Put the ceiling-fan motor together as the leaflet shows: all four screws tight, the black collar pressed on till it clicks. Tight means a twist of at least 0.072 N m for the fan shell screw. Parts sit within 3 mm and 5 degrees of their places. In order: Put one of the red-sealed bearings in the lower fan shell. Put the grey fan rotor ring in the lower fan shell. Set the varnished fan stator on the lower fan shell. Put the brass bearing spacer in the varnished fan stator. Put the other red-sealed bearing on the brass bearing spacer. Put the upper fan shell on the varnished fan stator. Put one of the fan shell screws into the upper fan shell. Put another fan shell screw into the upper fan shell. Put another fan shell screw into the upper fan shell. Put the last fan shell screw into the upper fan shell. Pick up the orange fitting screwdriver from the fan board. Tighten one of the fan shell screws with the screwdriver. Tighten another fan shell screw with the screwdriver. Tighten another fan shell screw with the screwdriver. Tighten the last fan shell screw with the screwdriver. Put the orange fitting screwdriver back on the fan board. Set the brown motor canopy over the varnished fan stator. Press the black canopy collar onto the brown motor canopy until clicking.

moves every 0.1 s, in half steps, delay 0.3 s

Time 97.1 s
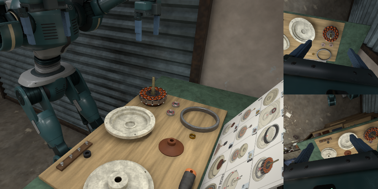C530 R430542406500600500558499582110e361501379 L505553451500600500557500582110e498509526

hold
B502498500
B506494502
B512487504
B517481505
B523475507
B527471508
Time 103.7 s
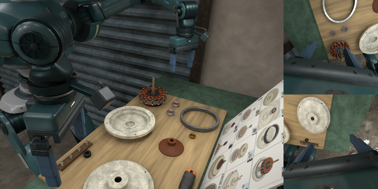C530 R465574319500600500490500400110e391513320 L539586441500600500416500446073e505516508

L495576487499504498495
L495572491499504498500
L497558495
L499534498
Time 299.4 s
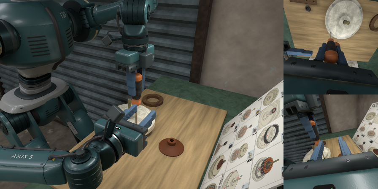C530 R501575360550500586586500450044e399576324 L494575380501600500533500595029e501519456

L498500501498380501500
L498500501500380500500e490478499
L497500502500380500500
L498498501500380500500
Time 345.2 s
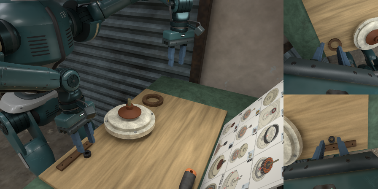C530 R458614366516598491450500413037e405529319 L537574441500600499413500450039e503512509

L500500500
L500500500
R500504500
R499520498
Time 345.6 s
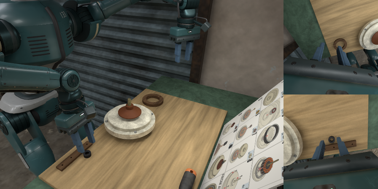C530 R458614366516598491450500414037e405529319 L539574443500600500413500450039e503513510

R499538498
R501540497
R500532500
R500516500
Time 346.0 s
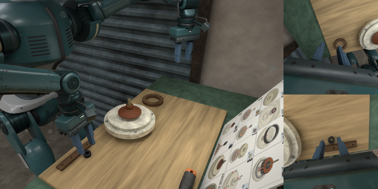C530 R458617366516598491450500414037e405531319 L540574444500600500413500450039e503513510

R500506500
hold
R500500500500500500463
hold
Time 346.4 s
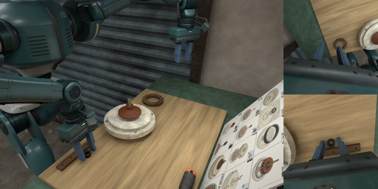C530 R458622366516598491450500414037e406534319 L539574443500600500413500450039e503512510

hold
hold
hold
hold
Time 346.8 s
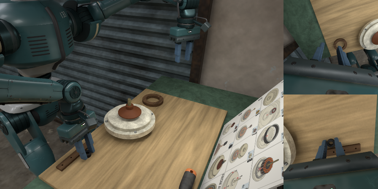C530 R458622366516598491450500414023e406534319 L539574443500600500413500450039e503512510

R507476508e505480504
R518454519e516468511
R538438540e541464526
R554436559e559466537
R561434566e568468548
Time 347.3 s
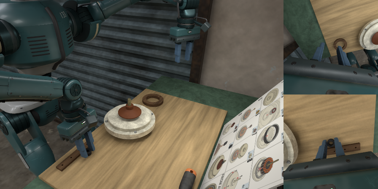C530 R460616368516598491450500414023e408531320 L539574443500600500413500450039e503513510

R563434570e562464549
R562432568
R563432567
R563432567
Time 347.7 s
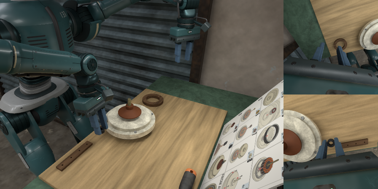C530 R473602382516598491450500414022e421523329 L539574443500600500413500450039e503512510

R561436566
R553446557
R541458545
R524476525
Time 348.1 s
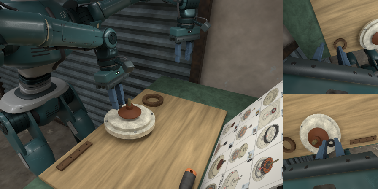C530 R484589395516598491450500413022e432518341 L540574443500600500413500450039e503513510

hold
hold
R499500498
R500502500
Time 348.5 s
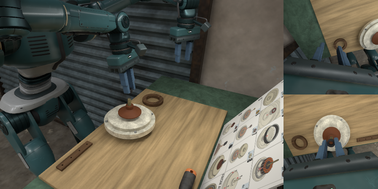C530 R489583401516598491450500413022e436516347 L540574444500600500413500450039e503513510

R500516500
R500530500
R500534500
R500530500
